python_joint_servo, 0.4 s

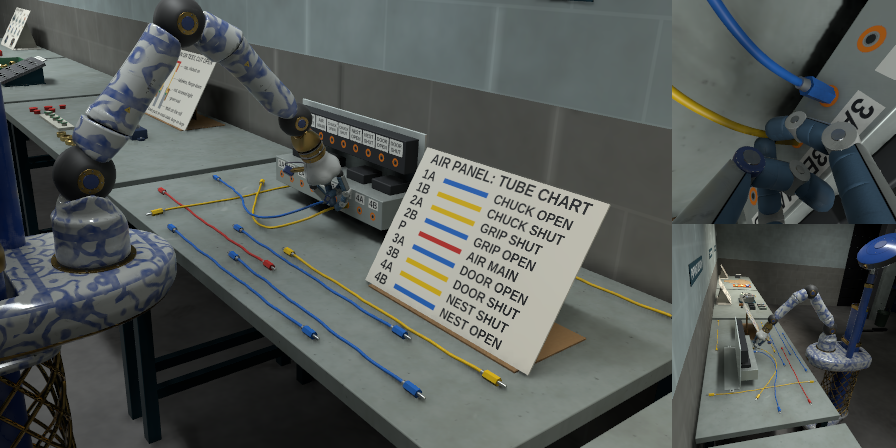R joints 4 30 1 106 6 13 -10, 632 -30 77, 50 0 -86, 86 1 50, 24, tips 0 28 101, 10 -13 137, -8 -14 137. Torso joints 522. Base. Camera -276 -1269 609, 55 76 -36, 81 -58 2
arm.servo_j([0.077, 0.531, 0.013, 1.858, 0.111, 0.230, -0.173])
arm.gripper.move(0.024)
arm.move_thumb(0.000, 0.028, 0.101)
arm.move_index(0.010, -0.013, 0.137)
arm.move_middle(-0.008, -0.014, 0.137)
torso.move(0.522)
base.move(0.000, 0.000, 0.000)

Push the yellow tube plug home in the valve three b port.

arm.servo_j([0.085, 0.511, 0.024, 1.916, 0.114, 0.175, -0.177])
arm.gripper.move(0.013)
arm.move_thumb(0.000, 0.029, 0.101)
arm.move_index(-0.006, -0.001, 0.134)
arm.move_middle(0.008, -0.003, 0.133)
